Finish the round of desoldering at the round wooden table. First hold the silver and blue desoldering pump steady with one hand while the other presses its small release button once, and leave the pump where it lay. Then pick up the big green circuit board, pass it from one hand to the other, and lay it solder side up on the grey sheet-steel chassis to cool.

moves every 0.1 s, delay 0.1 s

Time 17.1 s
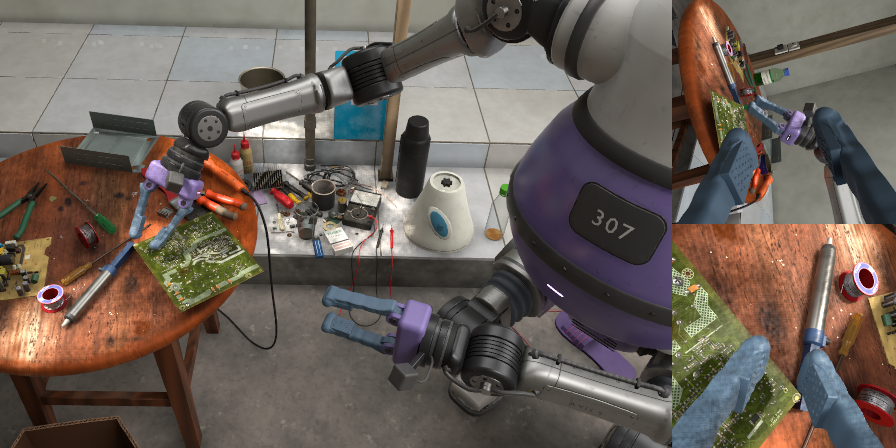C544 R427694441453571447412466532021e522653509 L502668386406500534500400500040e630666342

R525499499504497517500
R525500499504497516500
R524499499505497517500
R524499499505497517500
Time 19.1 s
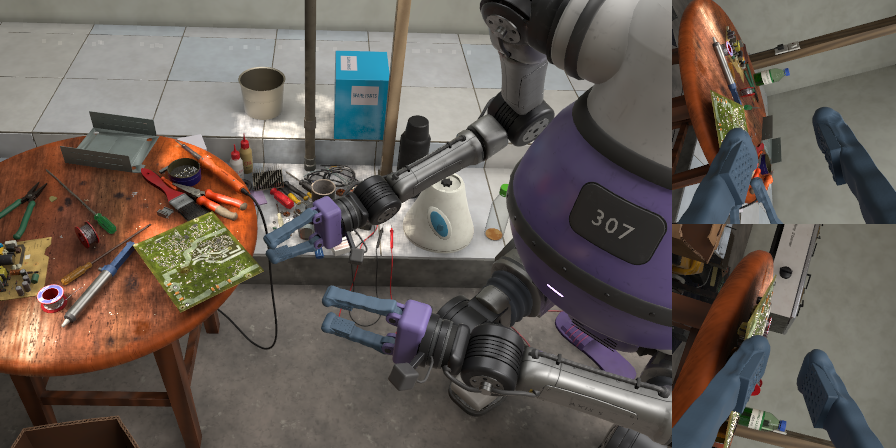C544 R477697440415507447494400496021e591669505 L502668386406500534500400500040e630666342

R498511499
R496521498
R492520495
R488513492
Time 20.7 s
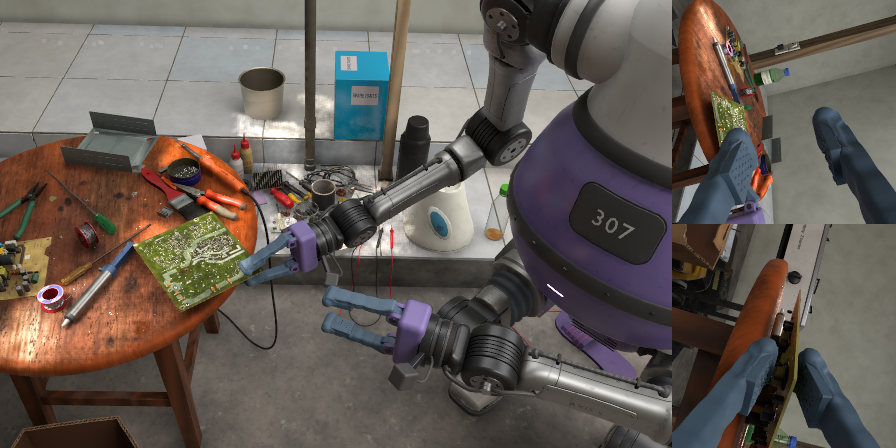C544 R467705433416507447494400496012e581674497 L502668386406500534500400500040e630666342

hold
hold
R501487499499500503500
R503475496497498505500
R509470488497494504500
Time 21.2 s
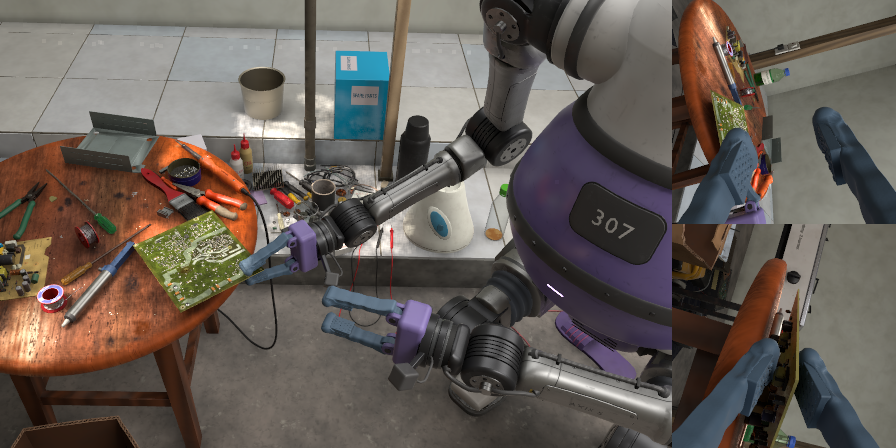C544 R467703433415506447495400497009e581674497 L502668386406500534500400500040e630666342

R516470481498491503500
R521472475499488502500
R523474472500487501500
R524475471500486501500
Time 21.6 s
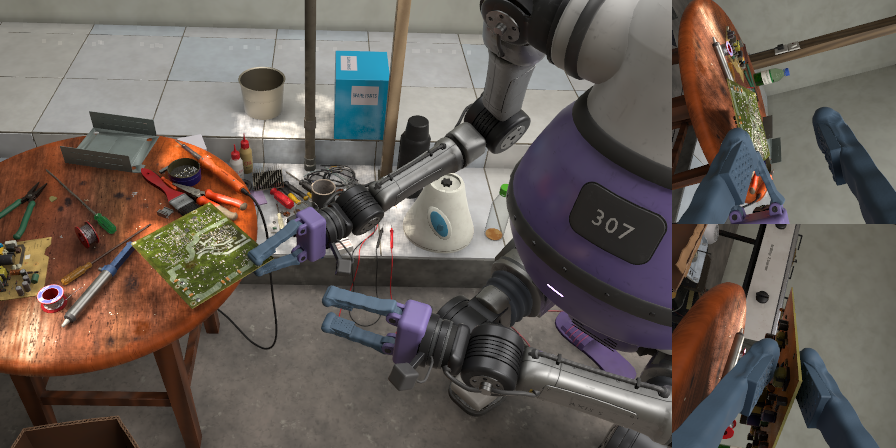C544 R473690425423501437499400500009e580671505 L502668386406500534500400500040e630666342

R525475471500486501500
R524475471500486501500
R524475471500486501500
R524476472500486501500
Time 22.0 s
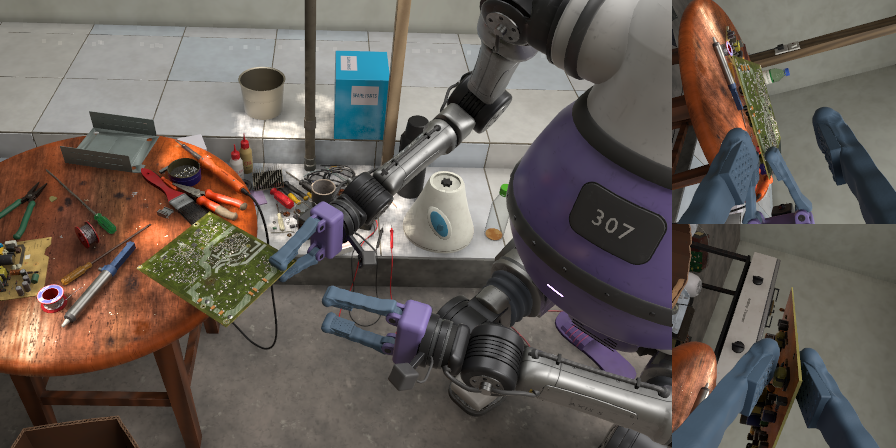C544 R484680412437501422499400500009e572667514 L502668386406500534500400500040e630666342

R523477474499487501500
R518481480499489501500
R512487486500492501500
R506493493
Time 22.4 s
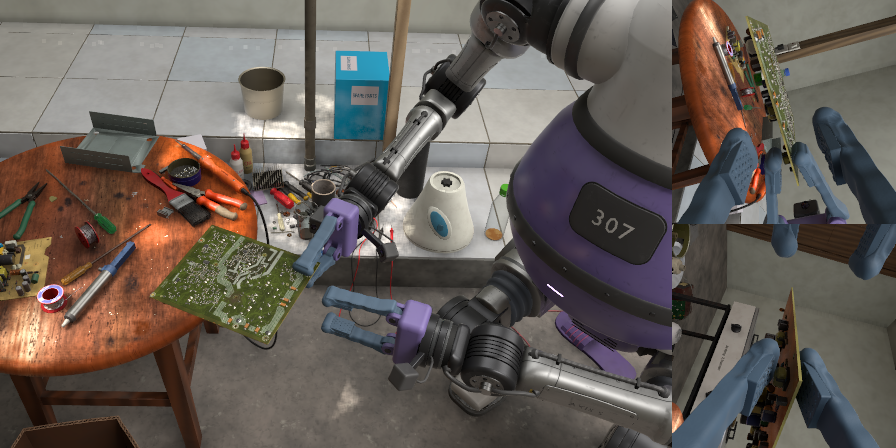C544 R493670401453500412500400500009e560663519 L502668386406500534500400500040e630666342

hold
R500499500
hold
L498500501
L490501504
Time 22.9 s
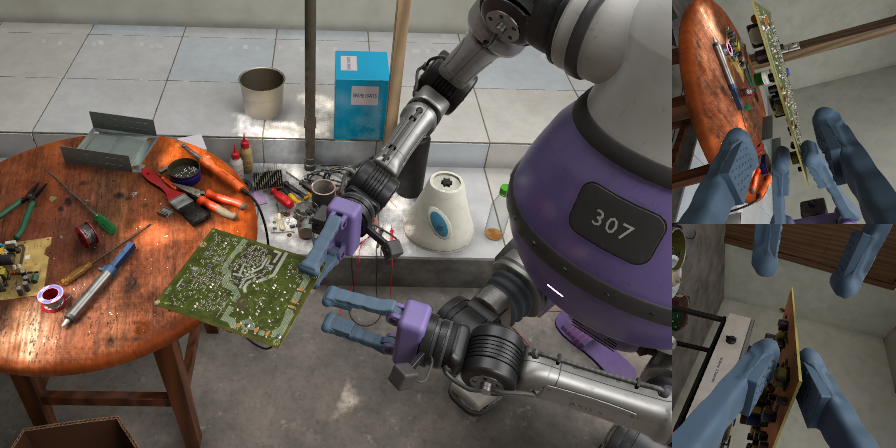C544 R495668400456500410500400500009e557662519 L502668386406500534500400500040e630666342

L480501508501499499500
L476500509
L478500508
L482500506
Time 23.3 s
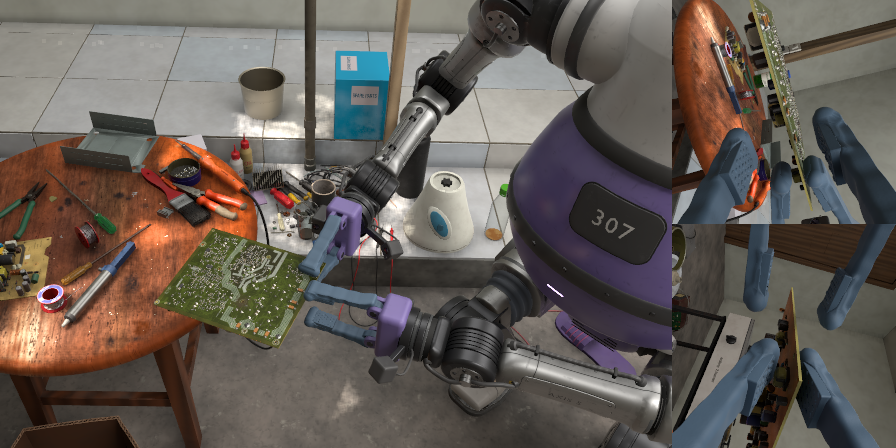C544 R495668400456500410500400500009e557662519 L494669389406500534499400499040e623664346

L486500505
L491500503
L495500502
L498500500
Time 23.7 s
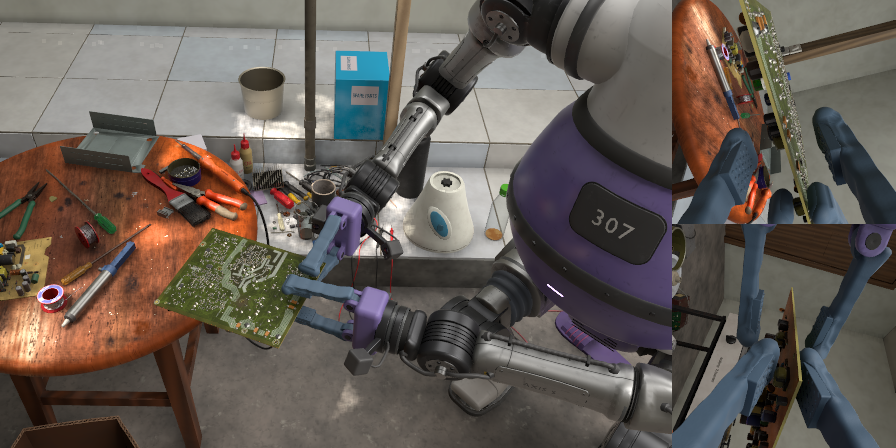C544 R495668400456500410500400500009e557662519 L488669391406500534499400499040e616660348

L499500500
hold
L500500500500500500460
hold
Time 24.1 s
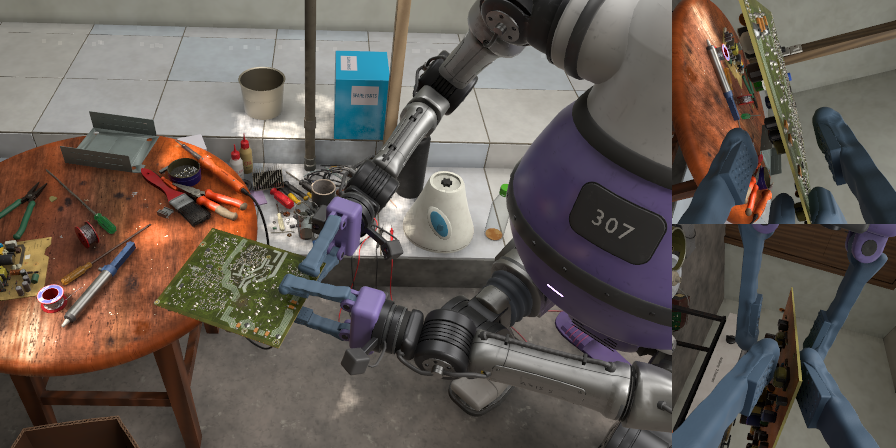C544 R495669400456500410500400500009e557662519 L487669391406501534499400499040e615660348

hold
hold
hold
hold
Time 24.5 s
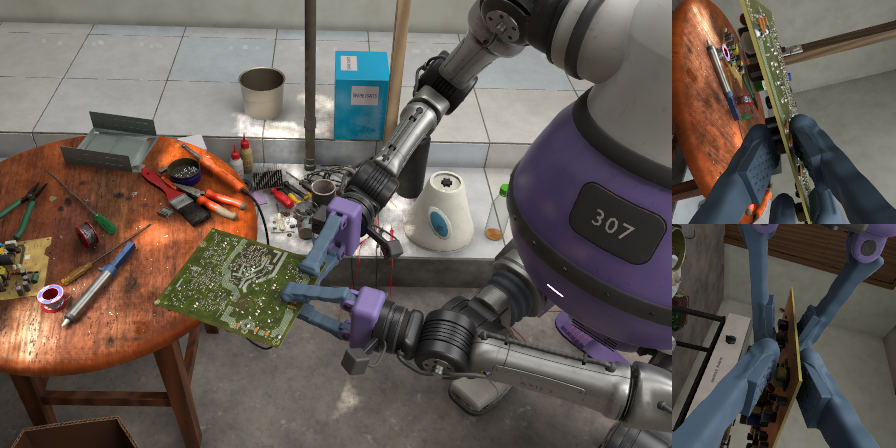C544 R495668400456500410500400500009e557662519 L487669391406501534499400499010e615660348

hold
hold
R500500500500500500523
hold
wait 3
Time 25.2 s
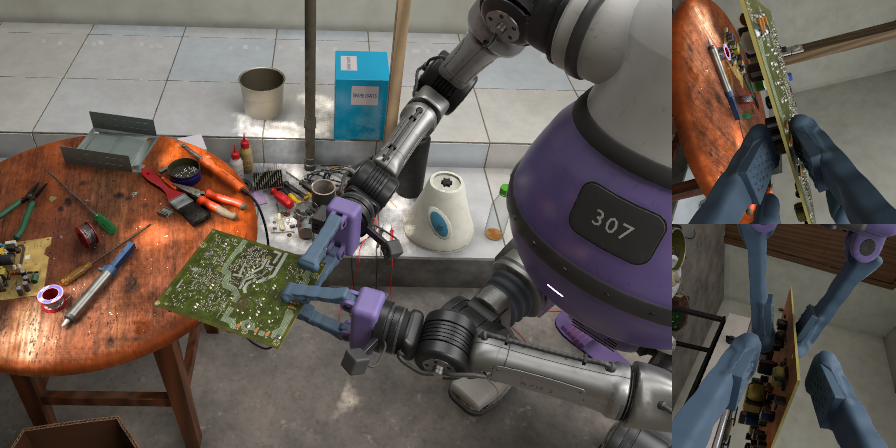C544 R495668400456500410500400500032e557662519 L487669391406501534499400499010e615660348

hold
R502500505
R507500513
R511500522
R512500530
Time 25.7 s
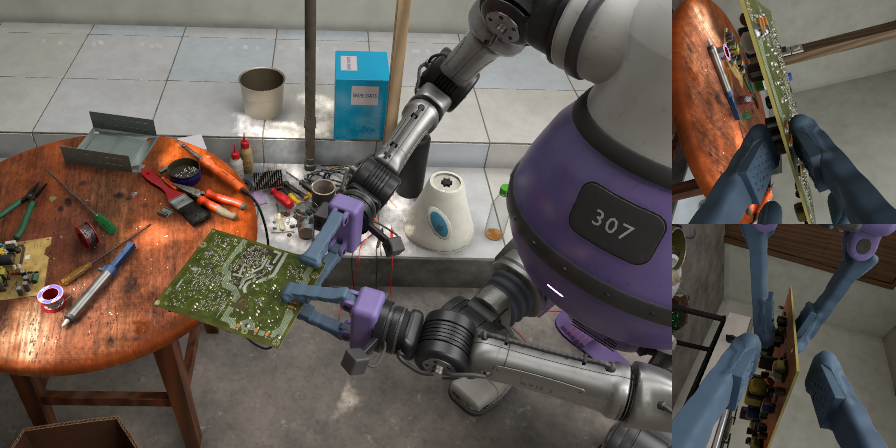C544 R496668402456500410500400500032e559660522 L487669391406501534499400499010e615660348

R504500535502503501500
R489501537507509503500
R474503537511514504500
R464505535512515504500
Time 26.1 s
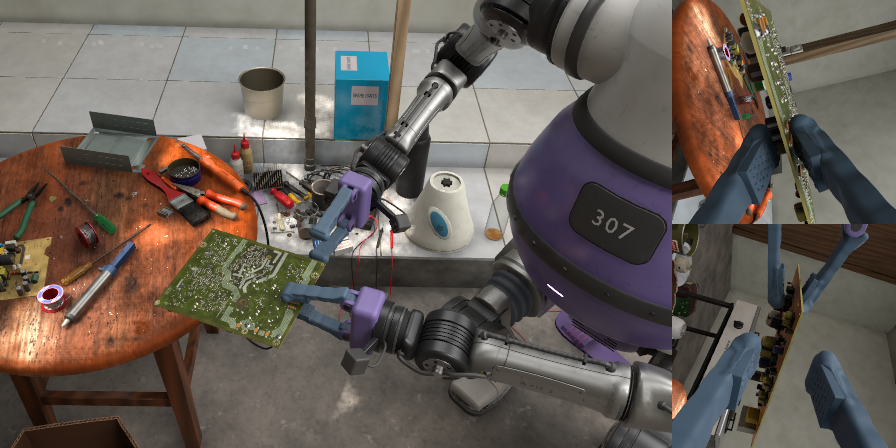C544 R497669417451504413501400495032e568652531 L487669391406501534499400499010e615660348

R459507535512515503500
R458508535513515503500e499501499
R458508534514515502500
R458507534514515502500
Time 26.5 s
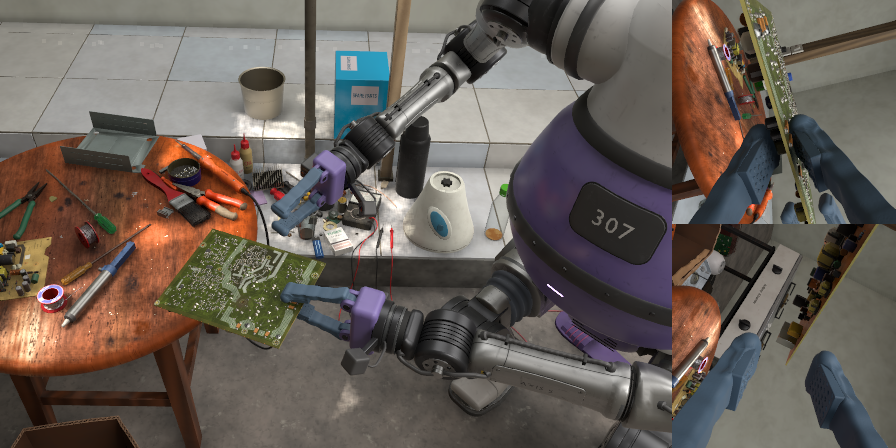C544 R480671432433516428503403475032e570651532 L487669391406501534499400499010e615660348

R458507535514514502500
R459508535514514501500
R459508535514514501500e480499499
R459507534515513501500e476496500
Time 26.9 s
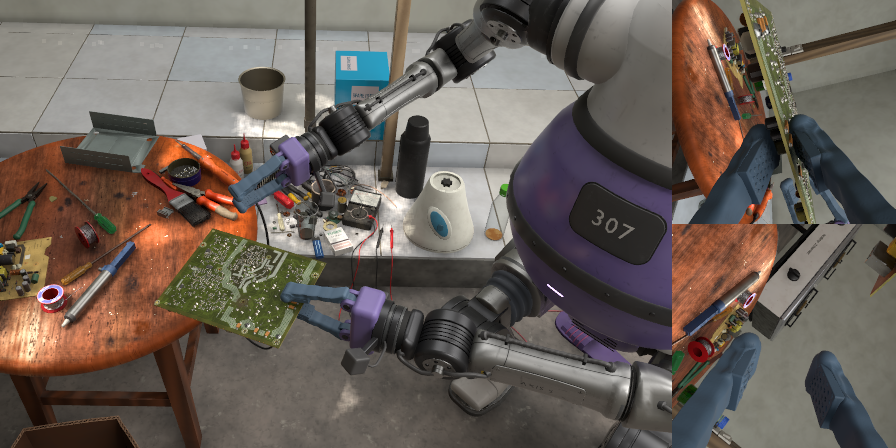C544 R462675448419528448498411455032e565652531 L487669391406501534499400499010e615660348

R459507535515513500500
R460507535515513499500
R460507535515512498500
R460507534515512498500e467492497
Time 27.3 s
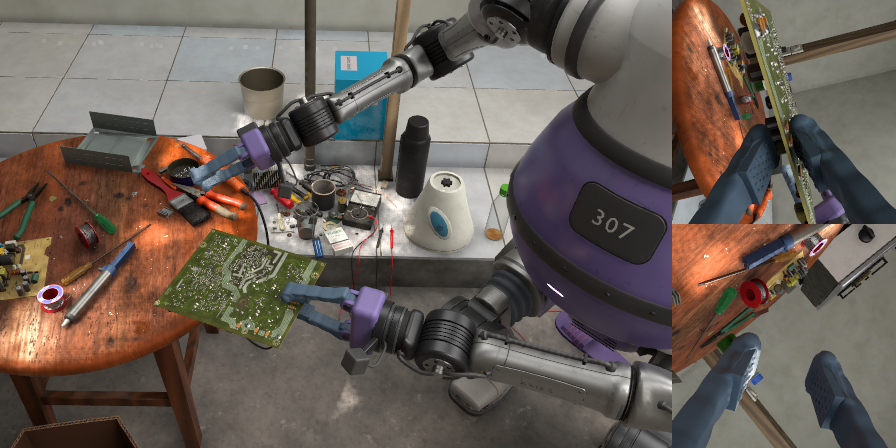C544 R444678463411537472488423437032e554650531 L487669391406501534499400499010e615660348

R460507535516512498500e466491495
R461507535516512497500e466491492
R461507534515512496500e465490489 L500499500
R461507534515512496500e465490487
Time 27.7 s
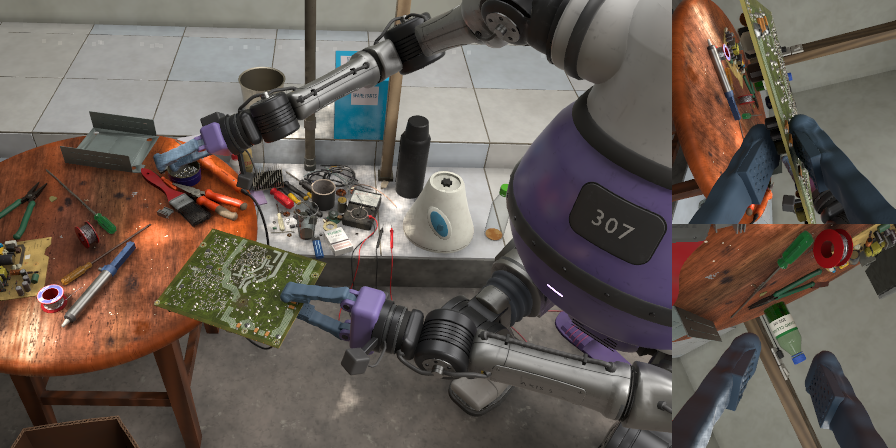C544 R427681479410544498473440425032e539646529 L487669391406501534499400499010e615660348

R461507535515512495500e465491484
R461506535515511495500e465493479
R461506535515511494500e466495474
R462506535515511493500
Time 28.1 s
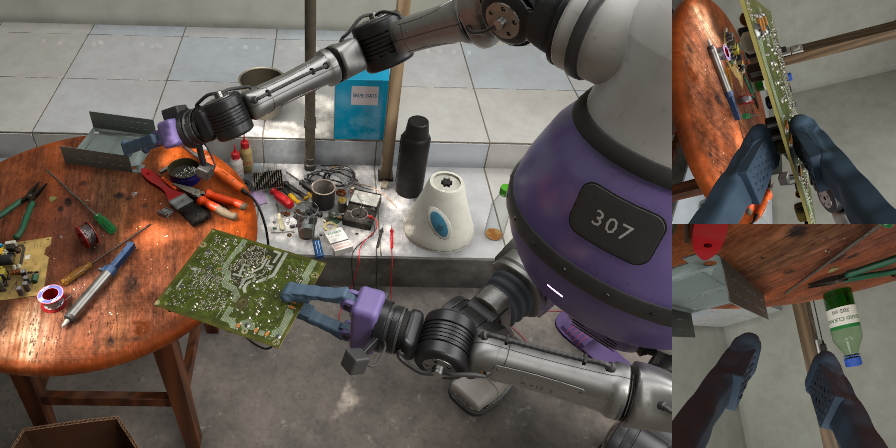C544 R409684495415547524456460420032e524643521 L487669391406501534499400499010e615660348

R471505526520503491500
R487503511531488485500
R498501501538478480500
R500500498540475479500
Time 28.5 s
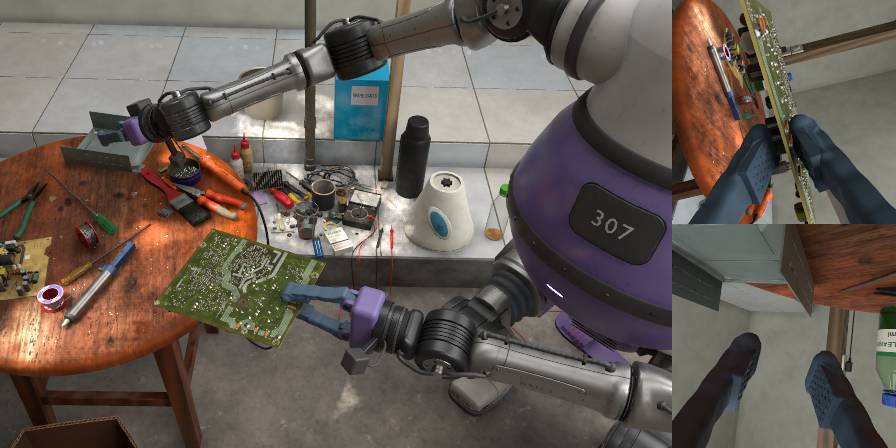C544 R397686506423548541451497413032e512640512 L487669391406501534499400499010e615660348

R500500498540474479500
R500500500540475479500
R500500500540475479500
R500501500540475478500
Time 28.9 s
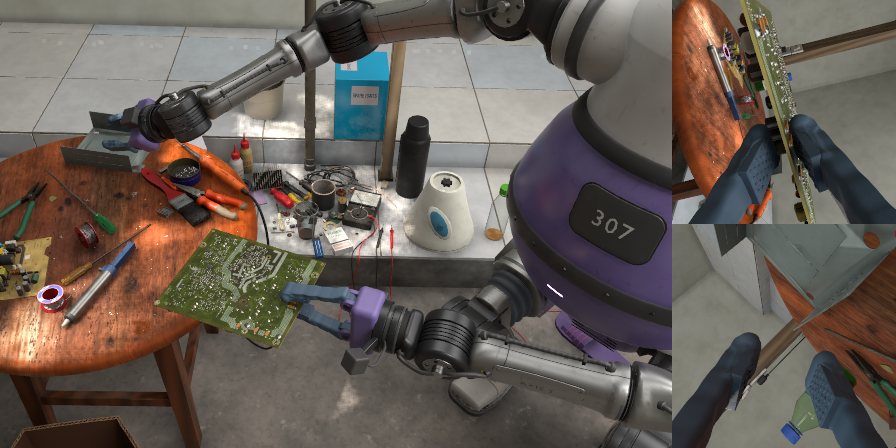C544 R397686506422548541494560420032e509632514 L487669391406501534499400499010e615660348

R500500499540475478500
R500499500541475479500
R501500500541475479500
R500500500540475479500
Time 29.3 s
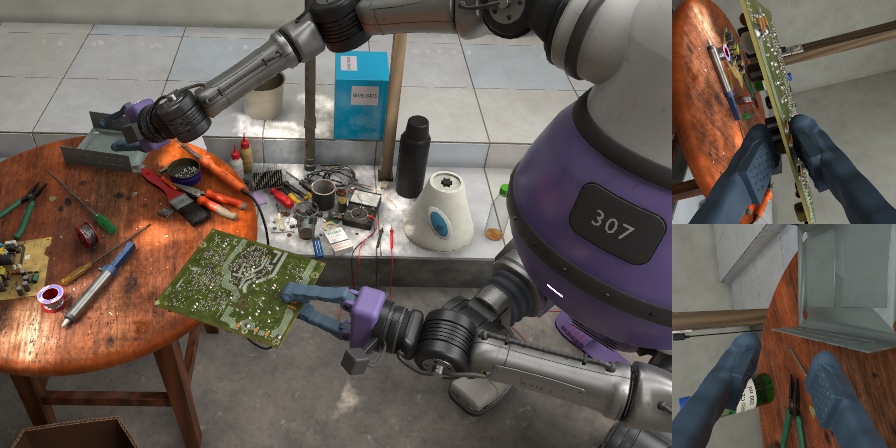C544 R397686506423548542541588475032e506627514 L487669391406501534499400499010e615660348

R500500499540475478500
R500500500540475478500
R500500500540474479500
R500500500540474479500
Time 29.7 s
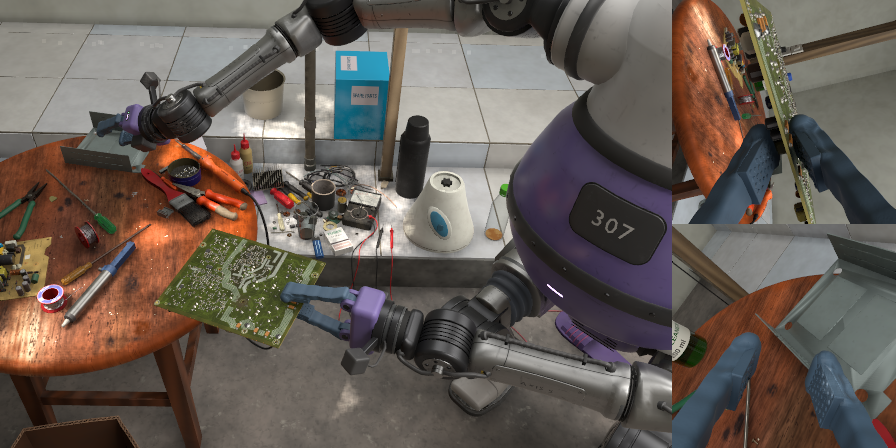C544 R397686506423548542564563544032e504623514 L487669391406501534499400499010e615660348

R500500500541475479500
R500500500541475479500
R500500500531481483500
R500499500515491492500
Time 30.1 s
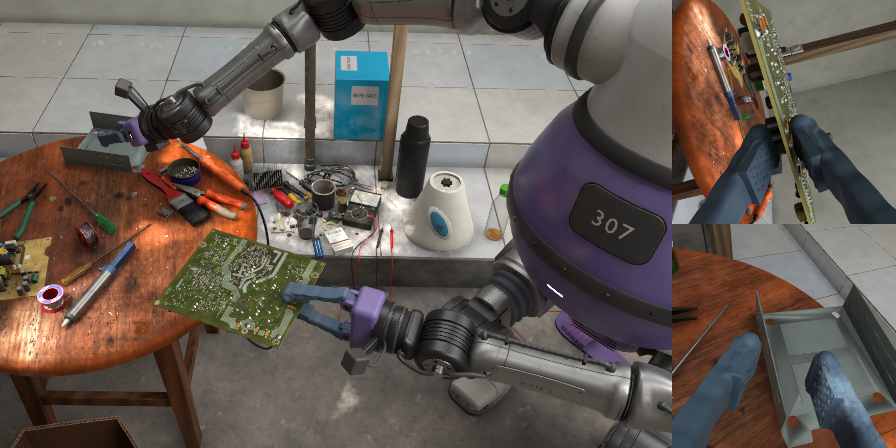C544 R397686506423548541548502588032e503621513 L487669391406501534499400499010e615660348

hold
hold
R495511501
R490523502
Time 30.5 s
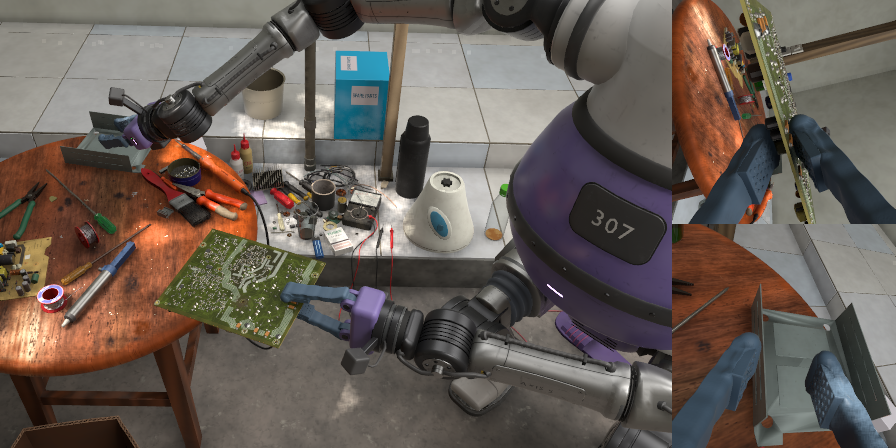C544 R397686506423548542540487590032e503620513 L487669391406501534499400499010e615660348

R489528502
R491525502
R494524502
R496522502
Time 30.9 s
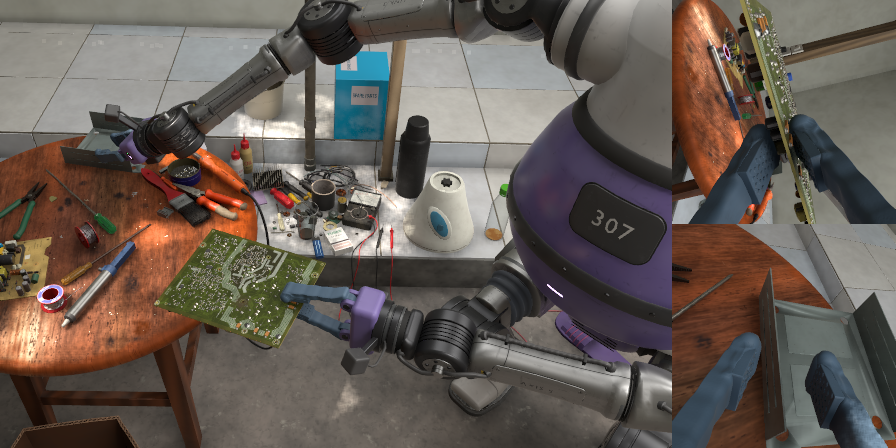C544 R393696507423548542541487590032e502630505 L487669391406501534499400499010e615660348

R498517502
R499512502
R499507502
R500504501
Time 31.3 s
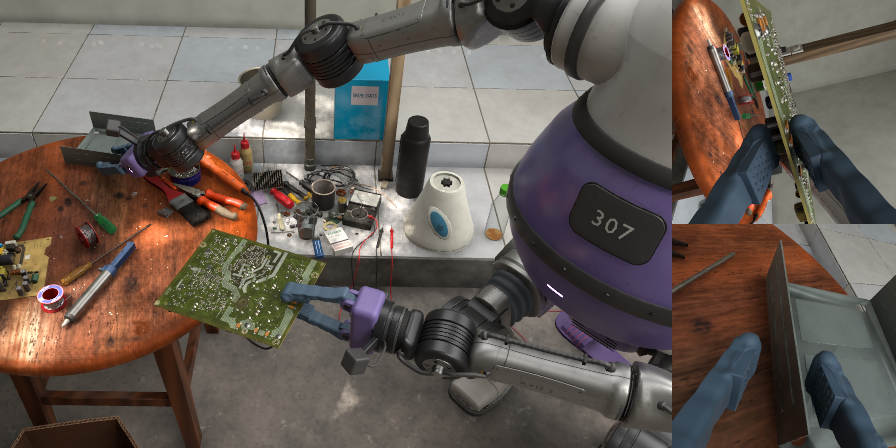C544 R392704508423548542541487590032e501636497 L487669391406501534499400499010e615660348

hold
hold
R500500500500500500468
hold
hold
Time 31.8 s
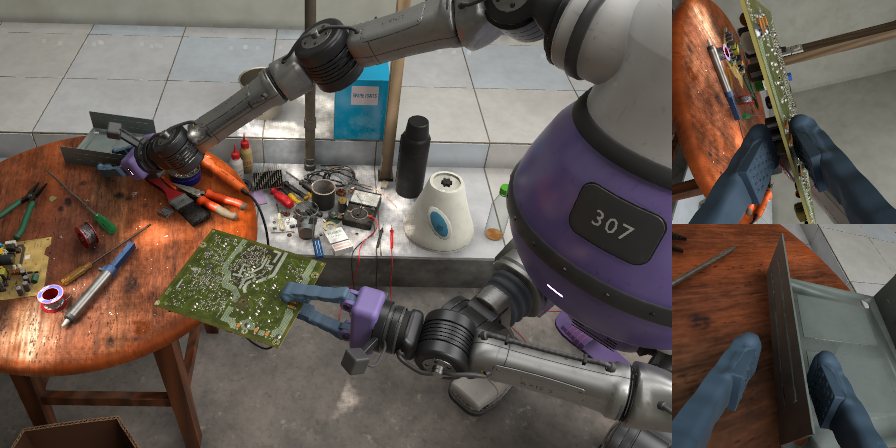C544 R392705508423548542541487590032e501636496 L487669391406501534499400499010e615660348

hold
hold
hold
hold
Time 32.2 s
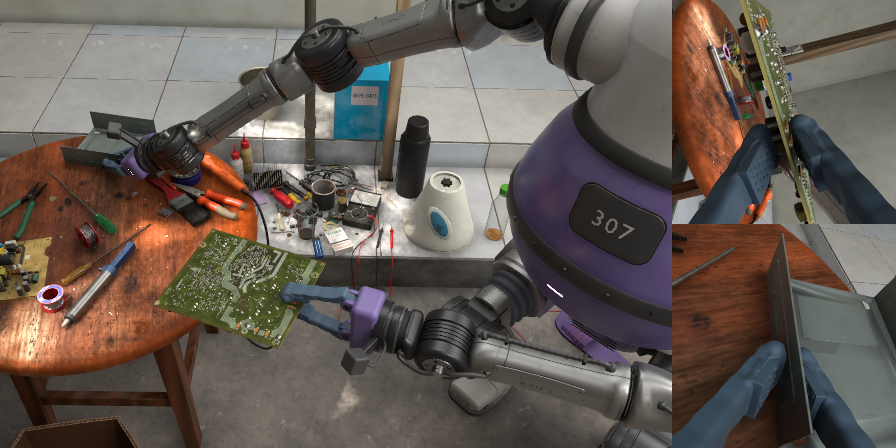C544 R392705508423548541540487591001e501636496 L487669391406501534499400499010e615660348

hold
R499495500
R498489500
R498482501
R498480501
R499481501
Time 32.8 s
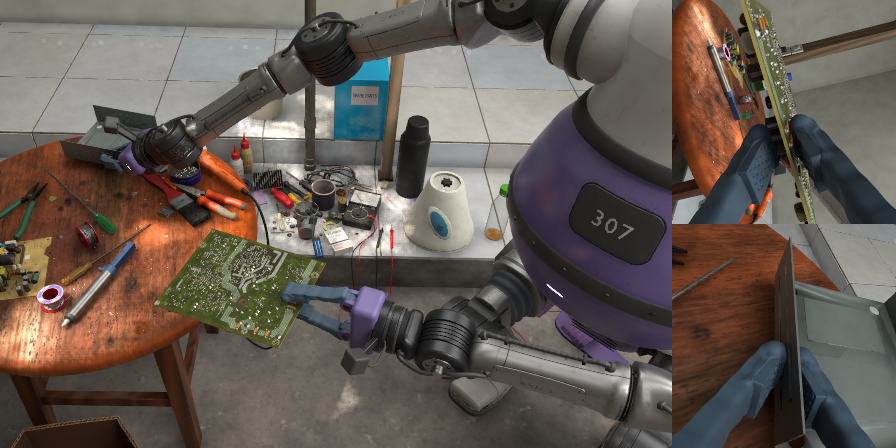C544 R391701508423548541541487590001e501634499 L487669391406501534499400499010e615660348

R499485500
R500491500
hold
hold
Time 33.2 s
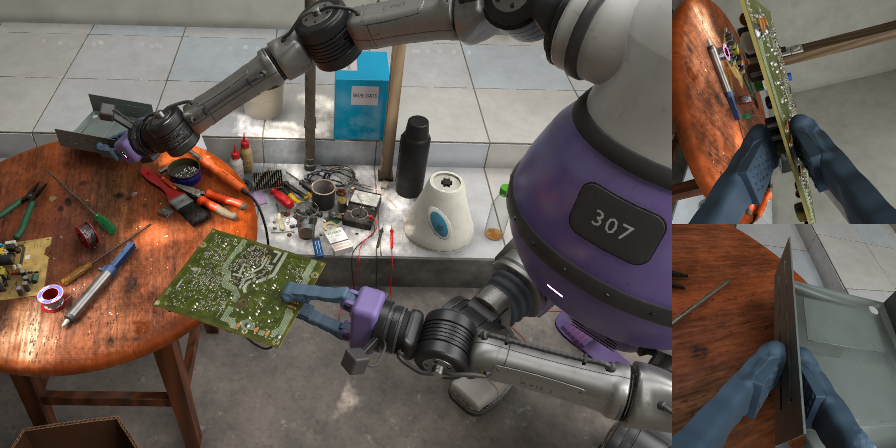C544 R391696508423549541541487591001e501630503 L487669391406501534499400499010e615660348

hold
R508495491501496500500
R519491480501493500500e505480524
R529488472500490500500e505473528
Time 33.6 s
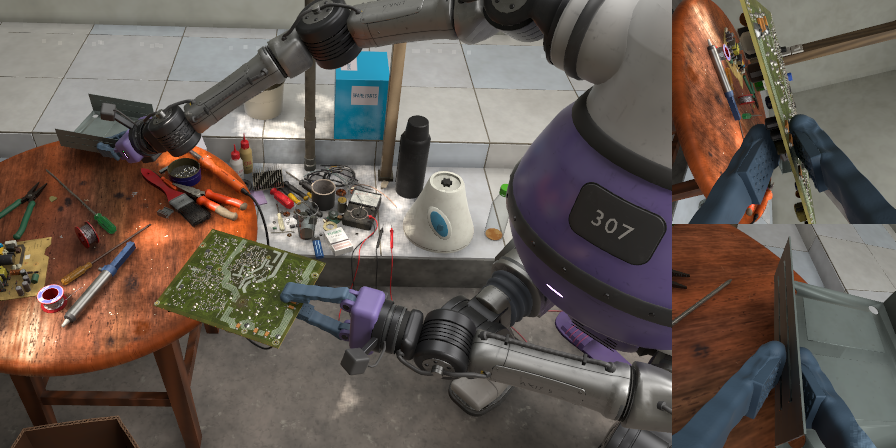C544 R392695506422548540538487591001e502628506 L487669391406501534499400499010e615660348

R534488466500488500500
R537490463500487500500
R538493461500487500500
R538496461500486500500
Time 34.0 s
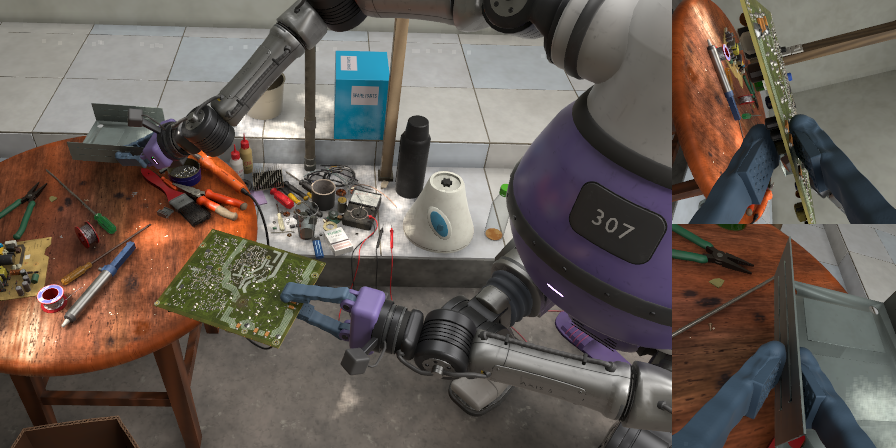C544 R406690492416548526522488597001e505617517 L487669391406501534499400499010e615660348

R538498462500486500500
R538499462500486500500
R538499461500486501500
R538499461500486501500
